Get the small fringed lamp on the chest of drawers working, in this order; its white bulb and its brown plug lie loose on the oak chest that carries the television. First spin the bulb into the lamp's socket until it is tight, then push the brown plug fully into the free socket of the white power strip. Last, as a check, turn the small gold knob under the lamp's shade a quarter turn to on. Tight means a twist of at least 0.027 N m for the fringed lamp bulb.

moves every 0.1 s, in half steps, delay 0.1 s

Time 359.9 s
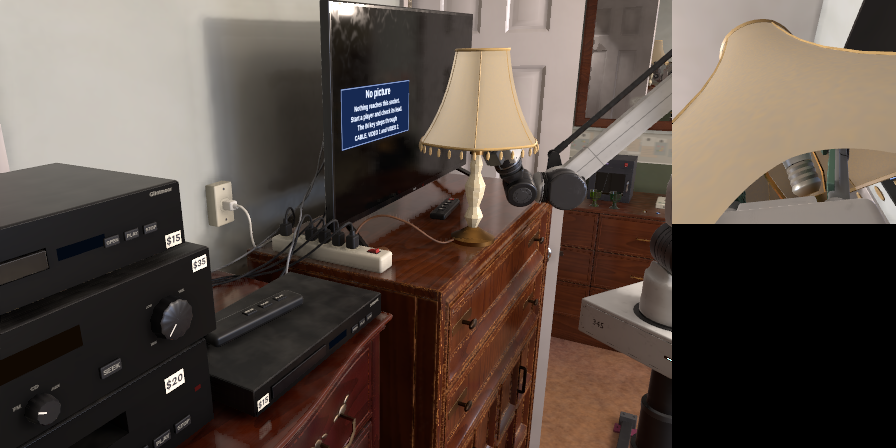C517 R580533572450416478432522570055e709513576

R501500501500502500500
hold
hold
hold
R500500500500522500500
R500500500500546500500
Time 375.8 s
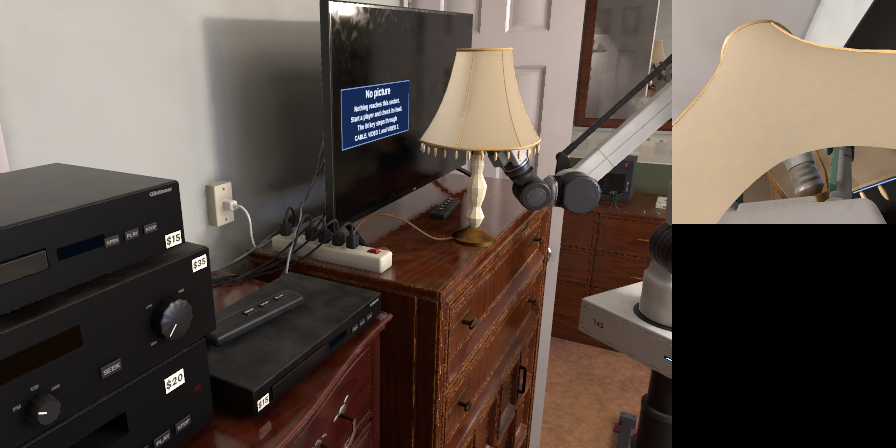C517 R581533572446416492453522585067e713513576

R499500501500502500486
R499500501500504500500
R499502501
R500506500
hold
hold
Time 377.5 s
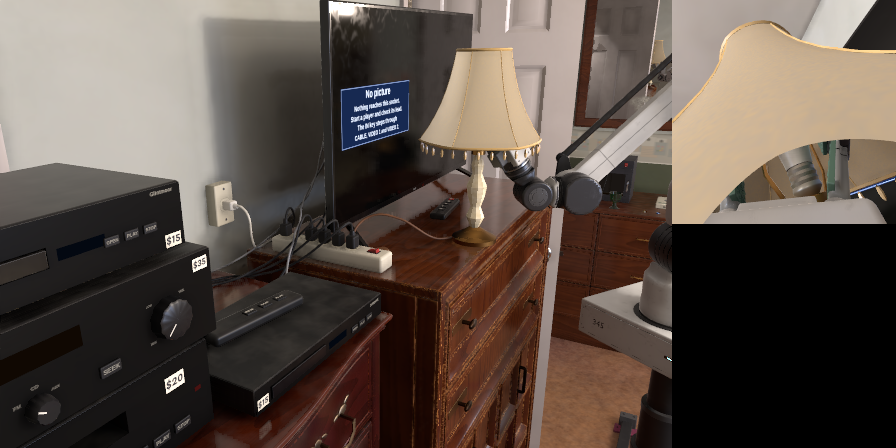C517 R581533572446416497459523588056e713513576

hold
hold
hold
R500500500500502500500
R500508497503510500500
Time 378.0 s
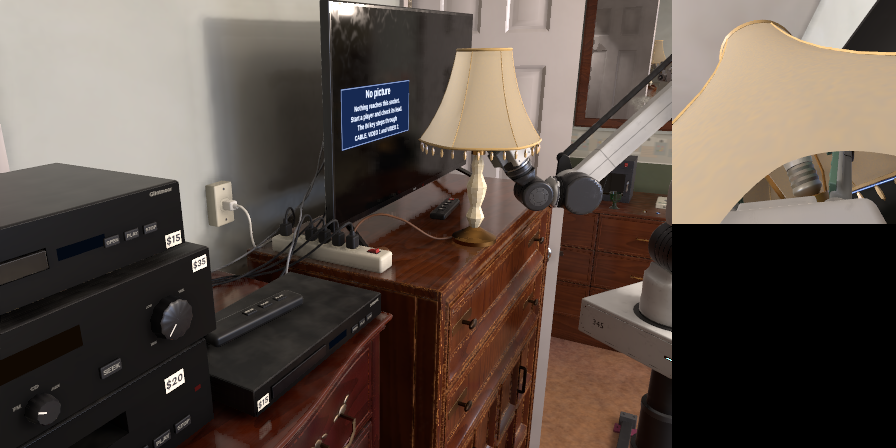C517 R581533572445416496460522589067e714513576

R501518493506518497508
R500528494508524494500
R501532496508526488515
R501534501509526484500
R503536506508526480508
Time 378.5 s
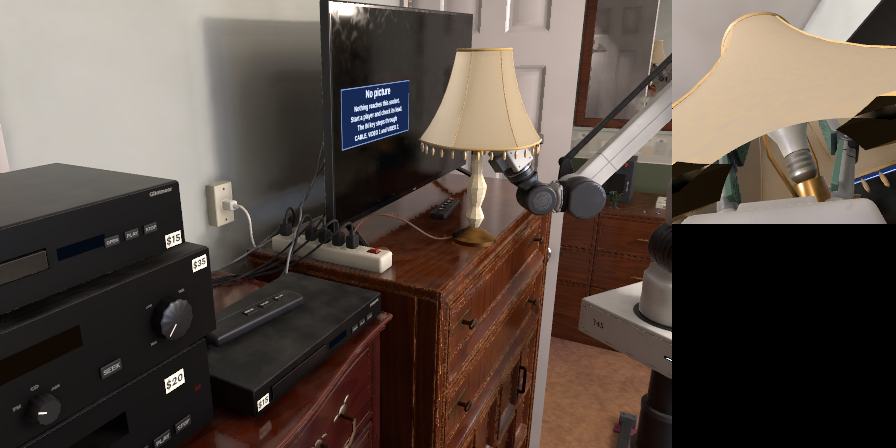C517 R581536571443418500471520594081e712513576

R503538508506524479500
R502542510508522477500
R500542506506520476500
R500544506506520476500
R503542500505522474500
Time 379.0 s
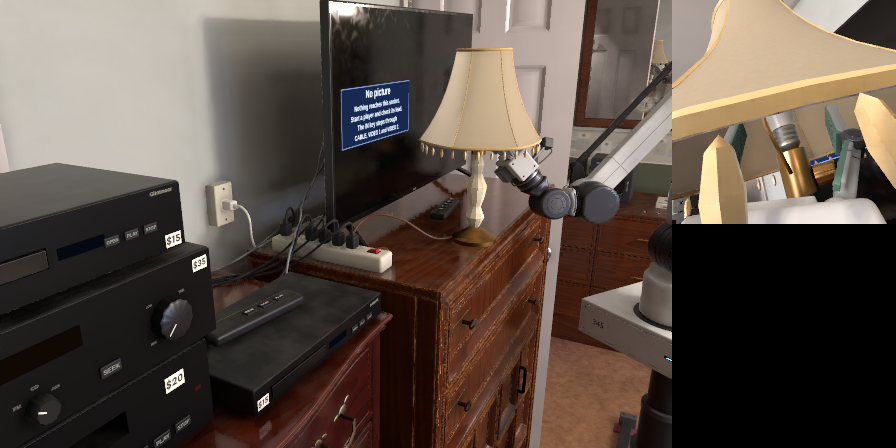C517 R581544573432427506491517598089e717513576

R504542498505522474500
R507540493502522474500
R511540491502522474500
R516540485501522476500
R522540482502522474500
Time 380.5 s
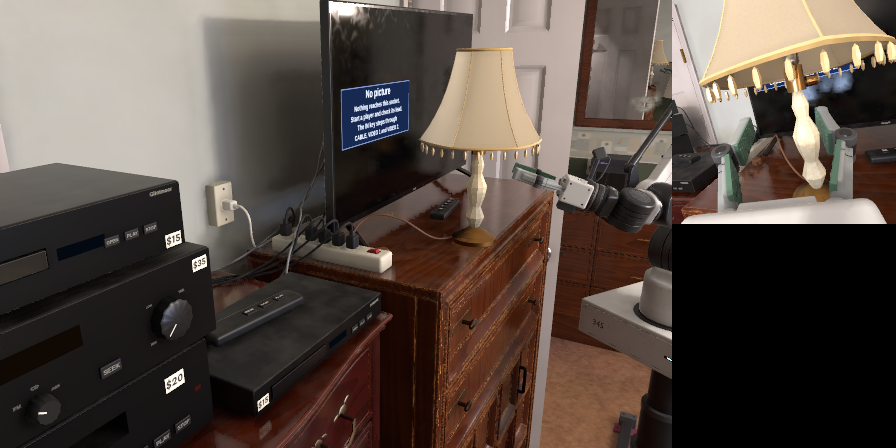C517 R601569559408471527526506596071e746520596

R522520452503448494500
R515518451503448494496
R514522450504450490500
R510526452507454484500
R505530456509460476500
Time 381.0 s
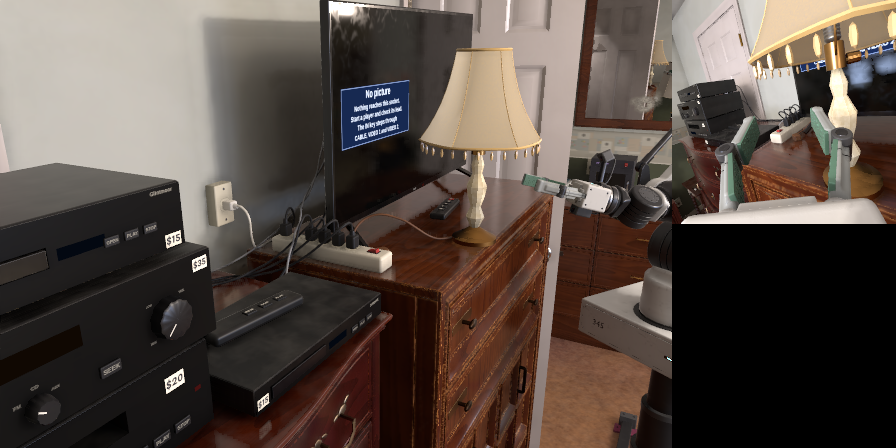C517 R606573549403475493491504600062e763528601

R504530463512466467495
R503530470513474460500
R503528479515478457500
R505526483518482457500
R505524486518484457495
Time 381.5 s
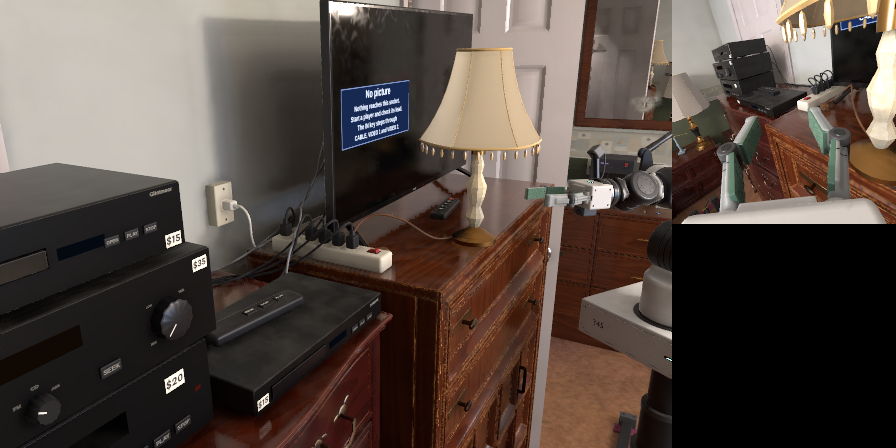C517 R607579541405499469469502595057e778537598

R504522487520486455500
R504522493520488455500
R503520494520490458500
R501516499518492463500
R501510499513496474500
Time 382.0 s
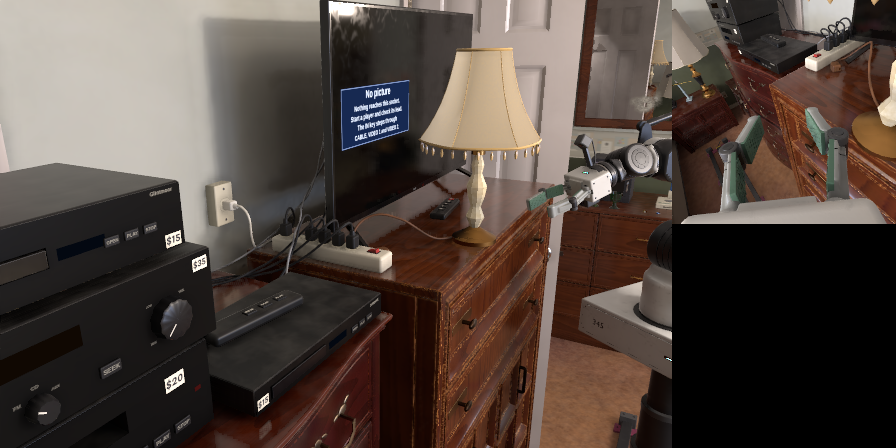C517 R608585539414535462460501592052e782538594

hold
hold
R500500500
hold
hold
B502502499
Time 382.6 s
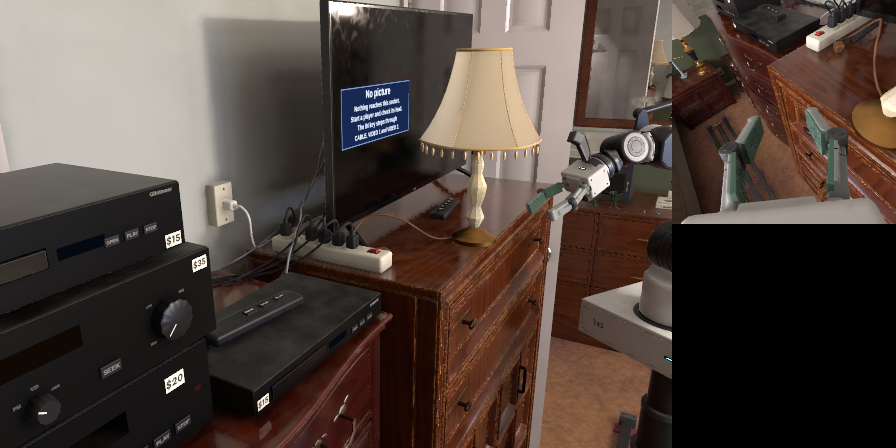C517 R608585539418544463459500591052e781537594

B509506495
B520512490
B531520484
B540526480
B547531476
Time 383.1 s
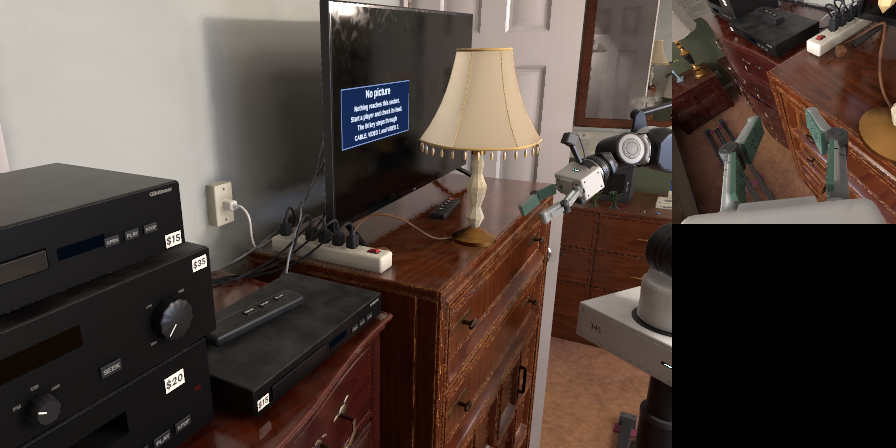C517 R601585534417544465462500592052e777537585

B552536473
B554539471
B555541470
R499500501500500500500 B553541471
B549539473
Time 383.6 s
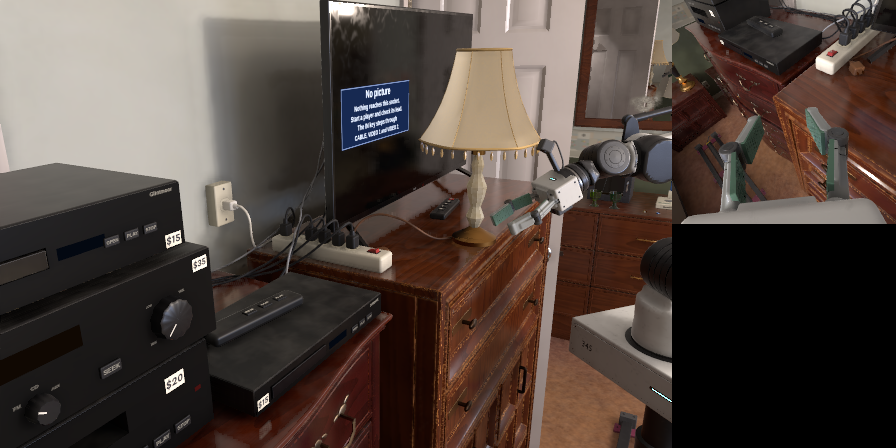C517 R580585517414544474471500596052e761537552

B543536475
B535532479
R501500501 B527525484
B519517489
B509509494
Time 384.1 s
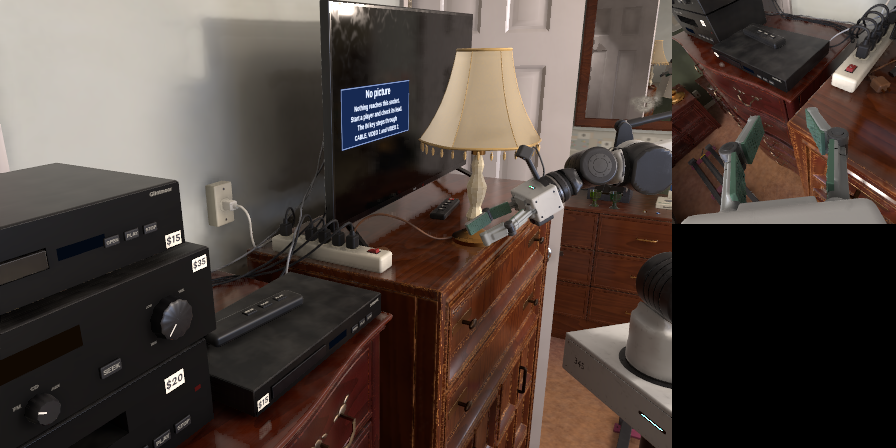C517 R565585504412544481478500598052e746537523

hold
hold
hold
hold
hold
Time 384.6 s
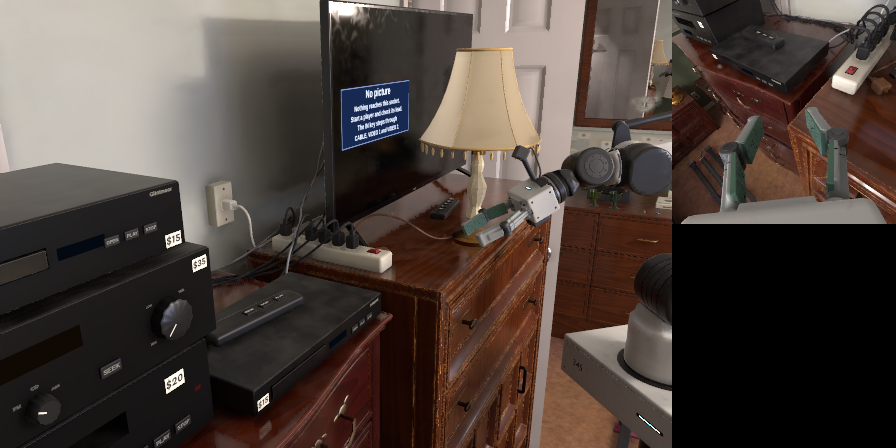C517 R564585503412544481479500598052e745537520

hold
hold
hold
hold
R489498512505500491500
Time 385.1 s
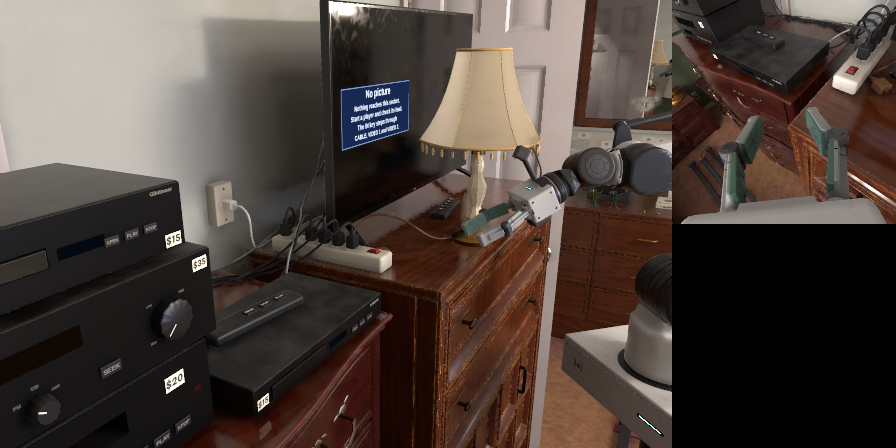C517 R564585503412544481479500598052e745537520

R477494522512500484497
R462492535519502474500
R452490543523502467500
R447490549527502462500
R444492552527502459500
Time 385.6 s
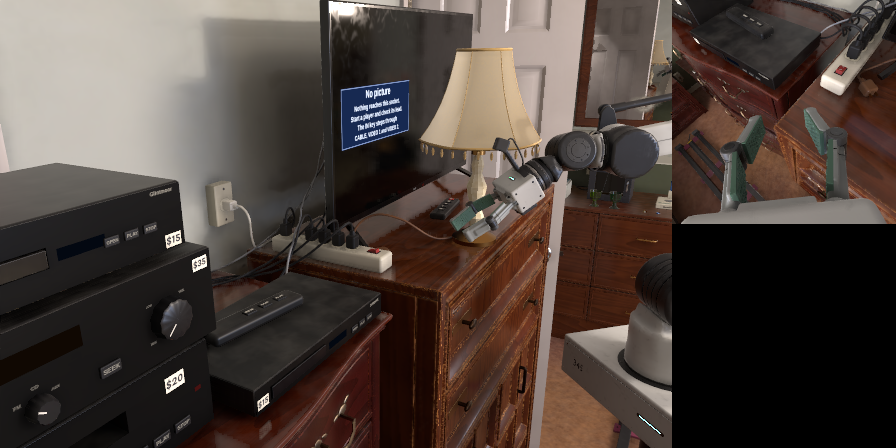C517 R558584509420558487479493598049e737532518

R442496553528502458500
R444498552527502457500
R444502549527500457500
R442506550525500458497
R444510549525500458500
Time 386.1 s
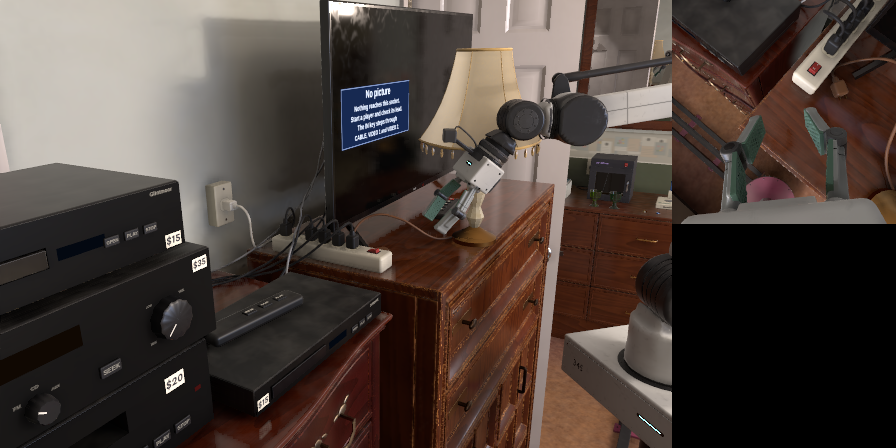C517 R545584521443582501475481595048e708518516

R444512549524500457500
R442516547522500455500
R442520547521500454500
R444524549520498455500
R447528551518496454500
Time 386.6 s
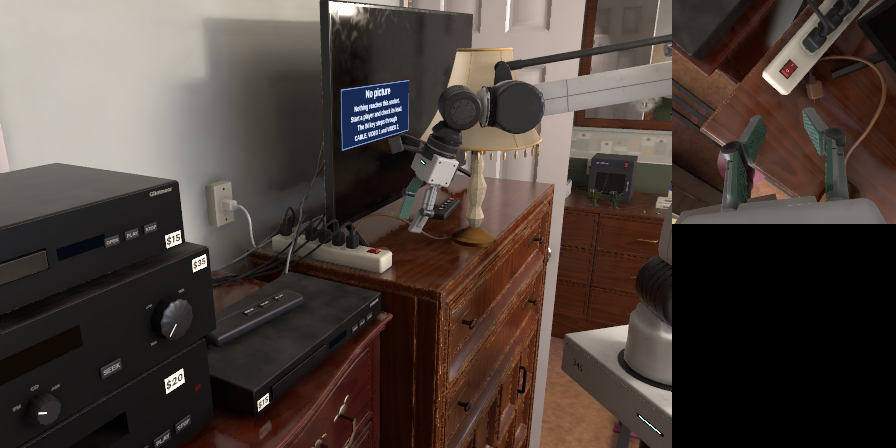C517 R535587530468594514468476592046e685513517

R451532553517494456500
R454536553515492457500
R459536547513492463500
R467532538512494470500
R480522525509496481500
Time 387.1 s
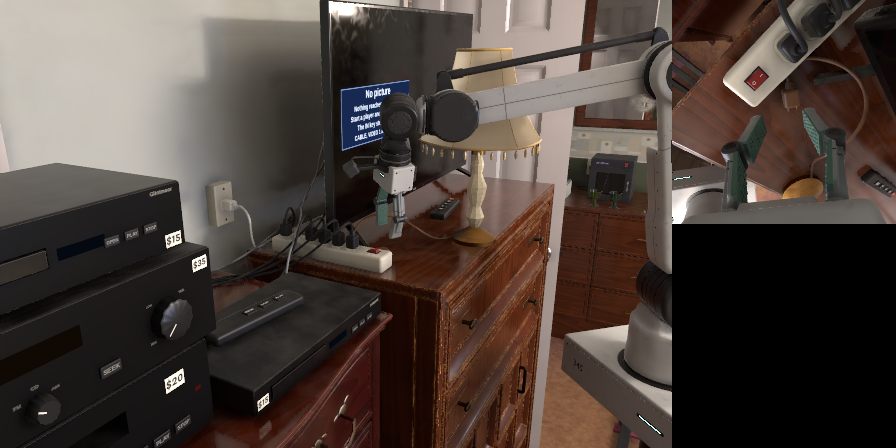C517 R525594540497597523457478587046e656515518

hold
hold
R500500500500500500500
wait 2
R502520504501502496492
R502540507503504494490
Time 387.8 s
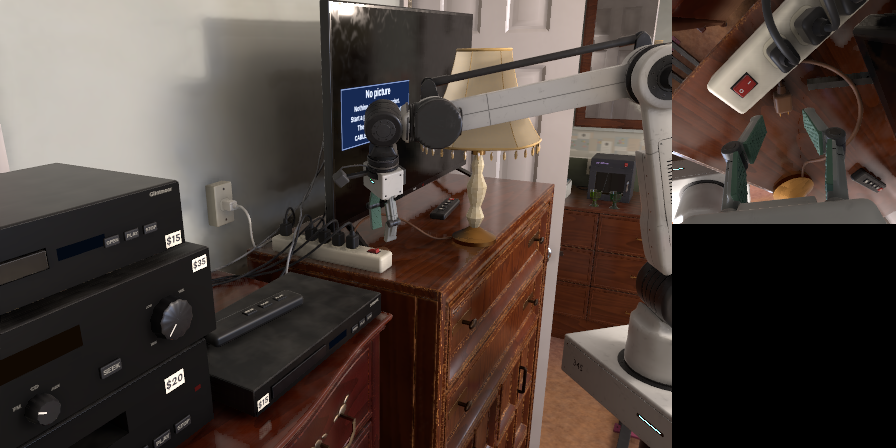C517 R523596542502597526454478586046e648516519

R500552511503504494500
R500548511501504496497
R502542510501502499500
R502538510
R502528507
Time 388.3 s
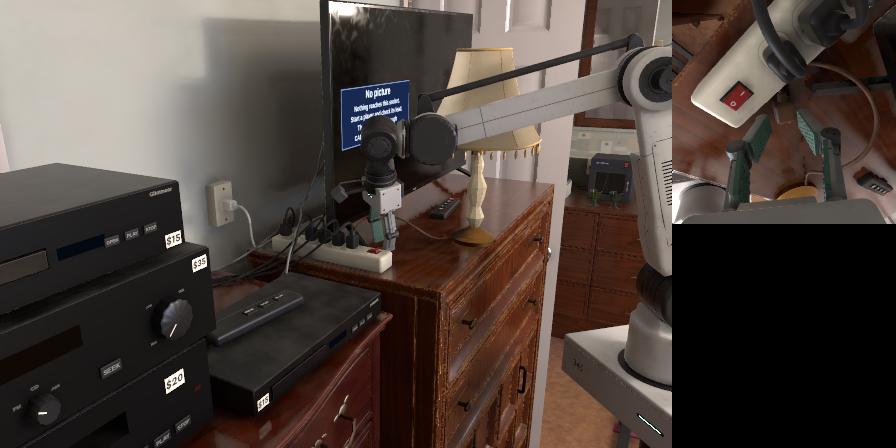C517 R524604544506596527456478587033e644517519

R502514504
hold
hold
R500500500500500500492
hold
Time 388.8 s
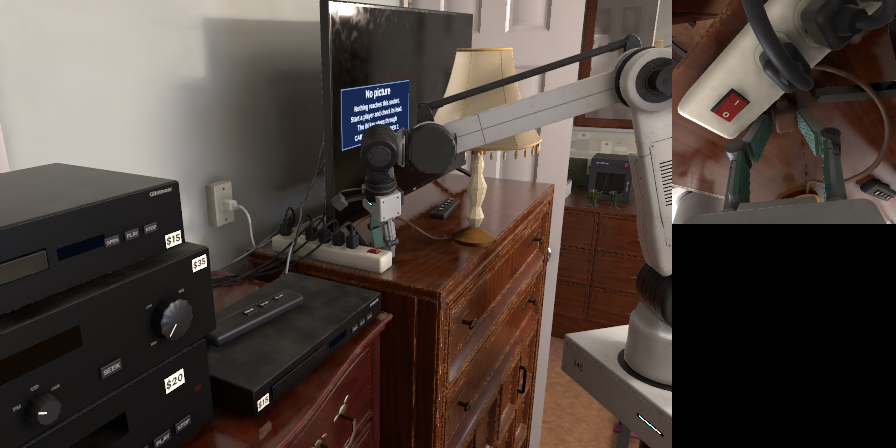C517 R524608545506596528456478587033e644517519

hold
hold
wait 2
R513498501500486500500
R523498502500474500500
R534498502500460500500
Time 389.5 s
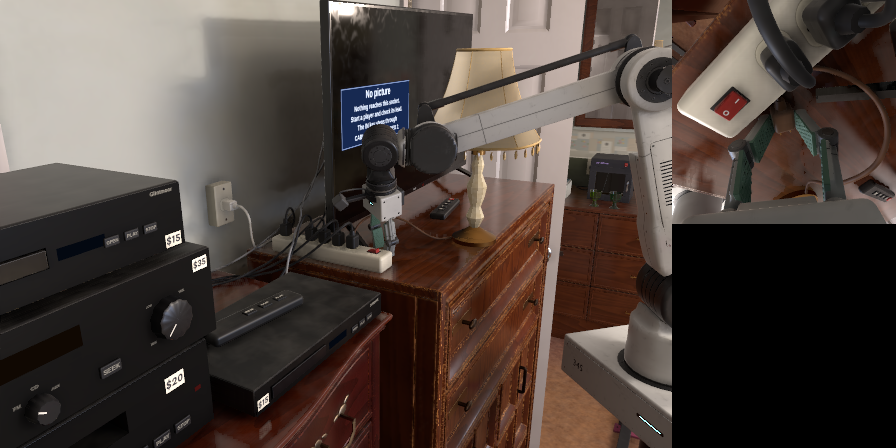C517 R524608545505596528453478585026e644517519

R538498500500456500500
R537498499501452499500
R537498496501452499500
R535498492503452497500
R534498490506454497500
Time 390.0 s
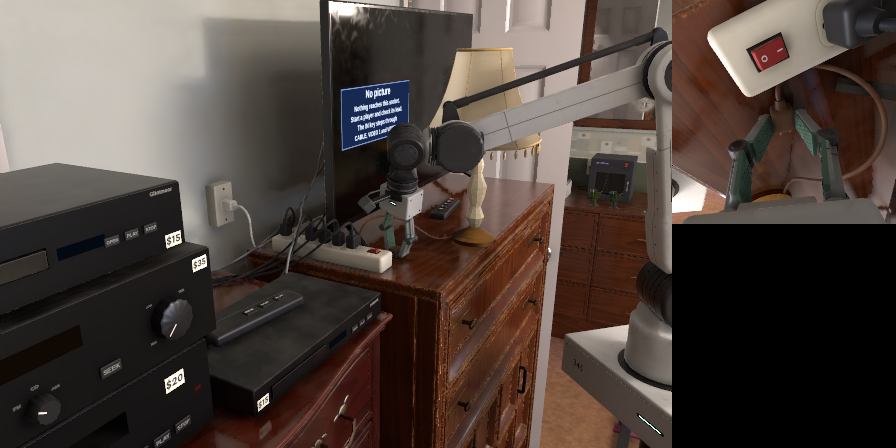C517 R532607545496596528428478566026e656515519

R532498489508454494500
R531498488510454495500
R531498488510452495500
R529500486510452495500
R531500485510454495500
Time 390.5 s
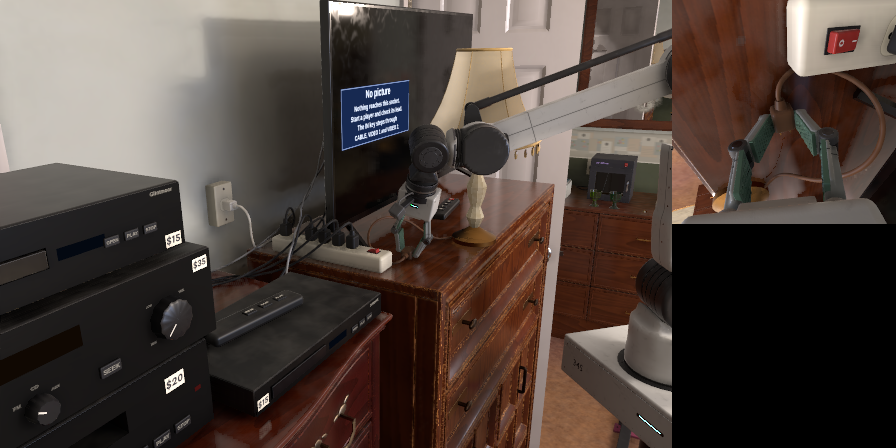C517 R539607542488594532408477533026e668513518

R529500483510454495500
R529500483510454498500
R529500483510452498500
R529502483510452498500
R528502482510454498500
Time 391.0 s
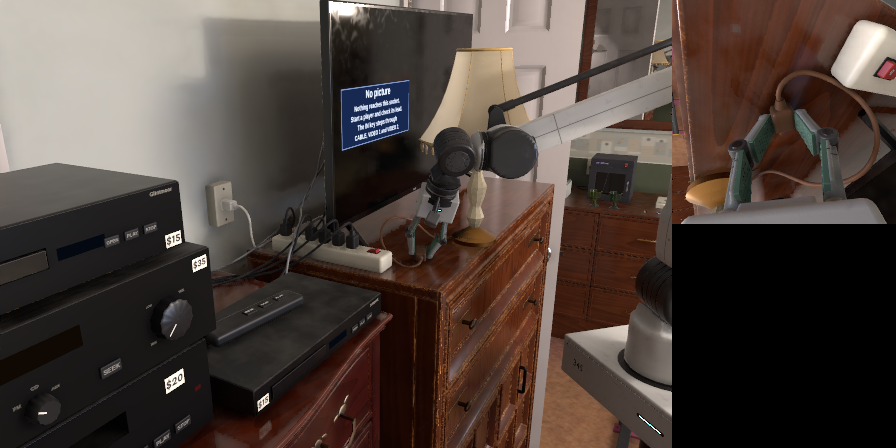C517 R545607539480592533402478503026e677513517

R528502482510454501500
R528502482510454501500
R528504482510452501500
R526504483511456502500
R521506487521468506500
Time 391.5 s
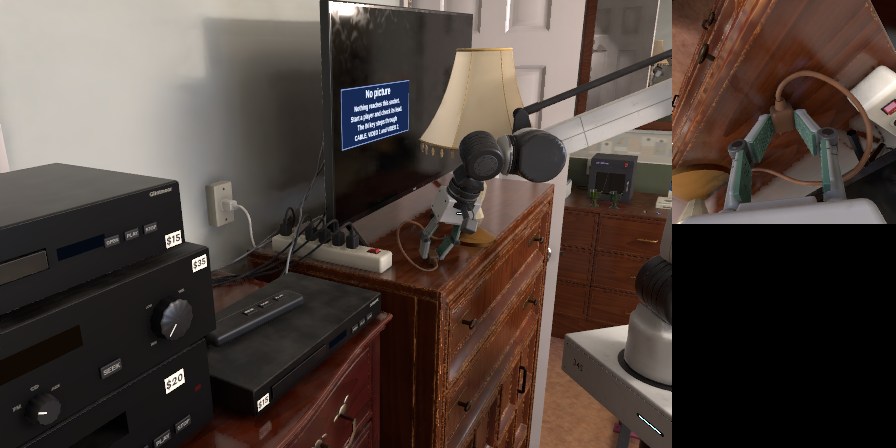C517 R550607536469590531407479469026e689514517

R511508491531484510500
R503510494540494513500
R501510496544500514500
R500506497546500515497
R500506497544500517500
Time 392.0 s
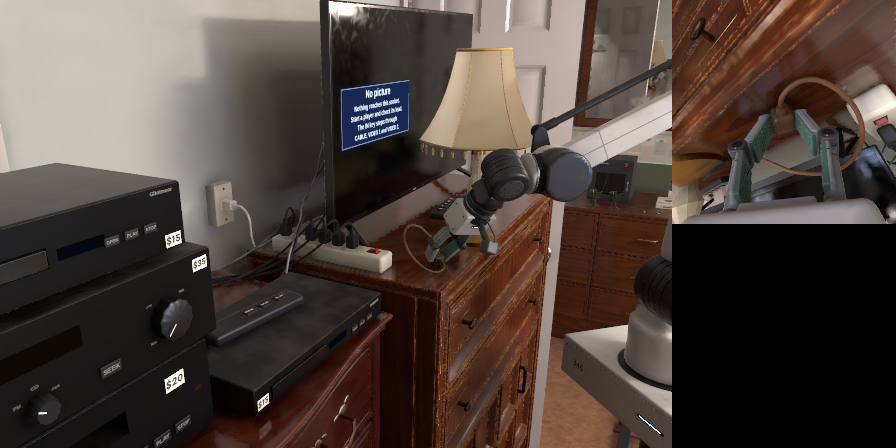C517 R552608534459578548413483455027e695515520

R500506497544500517500
R499508499544500517500
R500508500544500517500
R499510501543500518500
R499510501543502518500
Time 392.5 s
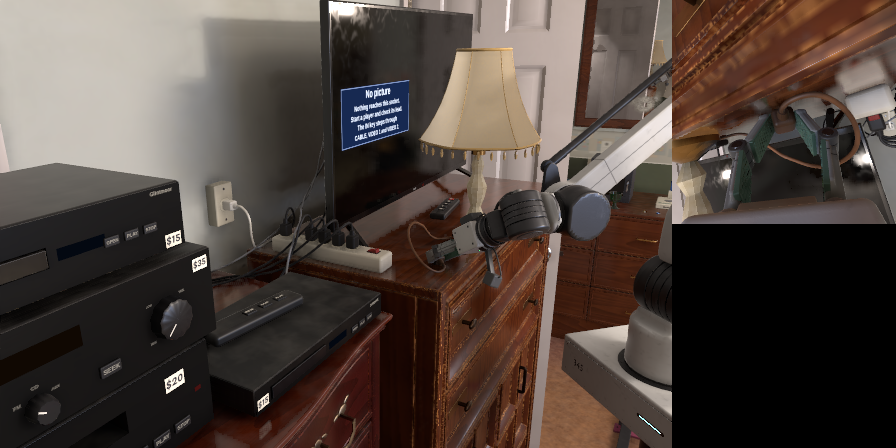C517 R552608533451553570415489449026e687514521

R499510501543502518500
R499508501543502515500
R497508503543500515500
R499508504543500515500
R497508506542500517500
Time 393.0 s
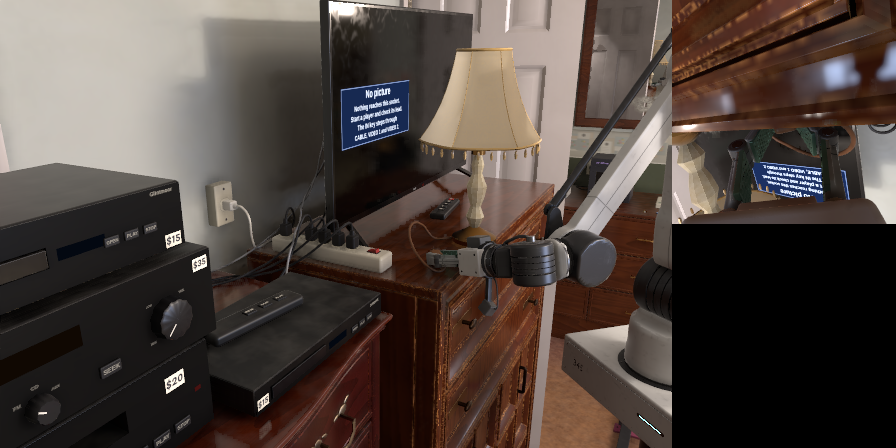C517 R552609534447522582416495447026e669513515

R497506506530502512500
R499504504516502507490
hold
hold
R500504503
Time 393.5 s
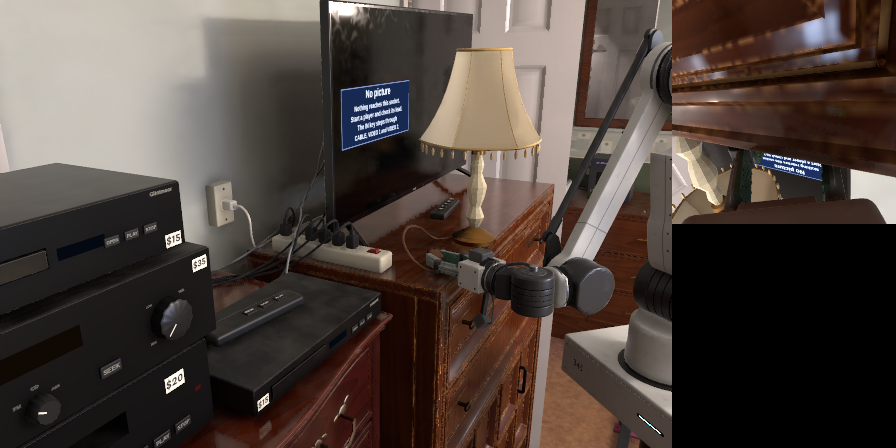C517 R552610534446506584416499446025e654515509

hold
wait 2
R496476502499500501500
R493448499496502504500
R486436501485506510500
R482440502474510519500
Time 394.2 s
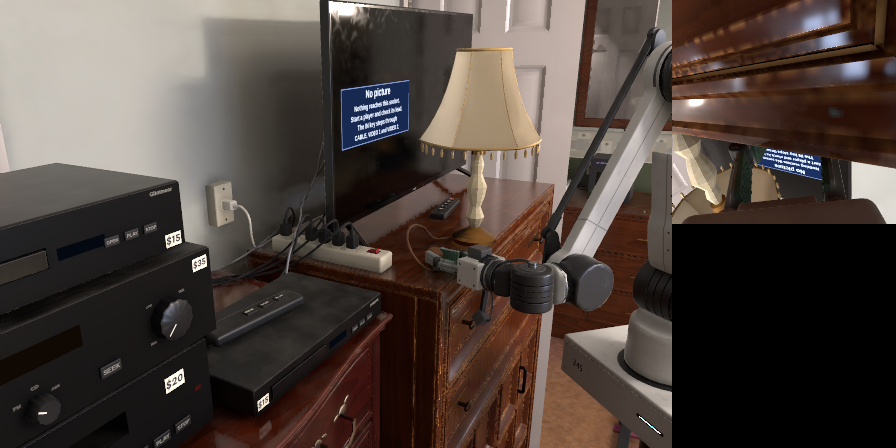C517 R551605534447507585415497447025e661514512

R475456504466510525500
R473466505461512527500
R475472507461512527500
R475474507461512527500
R475476507461512527500
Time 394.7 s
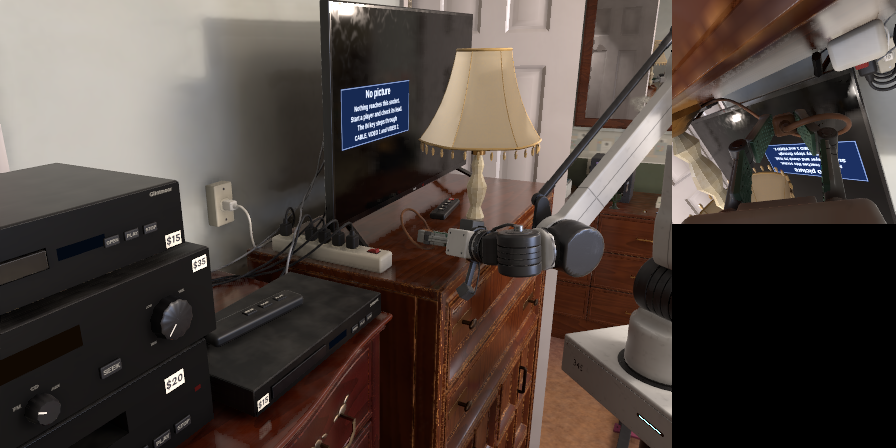C517 R547597535451518586414473457025e669513515

R475476507461514527500
R475478507461516527500
R472478507461516527500
R472480507463518525500
R472480507464518527500
